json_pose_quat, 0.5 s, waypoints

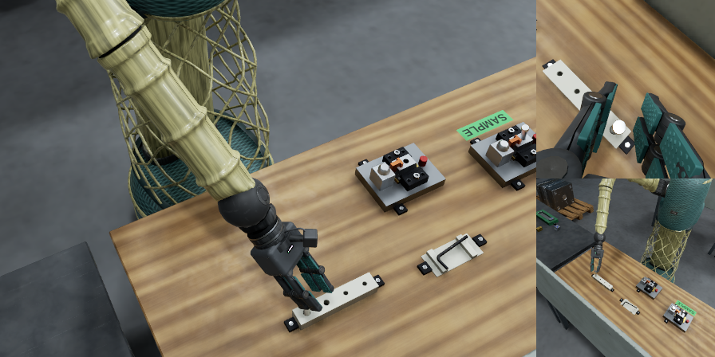R 938 -305 118, 59 21 -78, 34 -94 0, 32. Base. Camera 1290 -682 1123, -48 38 -79, 62 79 0
{"arm": {"position": [0.938, -0.305, 0.118], "rotation": [0.056, -0.929, -0.163, -0.328], "gripper": 0.032}, "base": [0.000, 0.000, 0.000]}

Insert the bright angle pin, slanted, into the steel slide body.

{"arm": {"position": [0.938, -0.306, 0.097], "rotation": [0.056, -0.928, -0.163, -0.329]}}
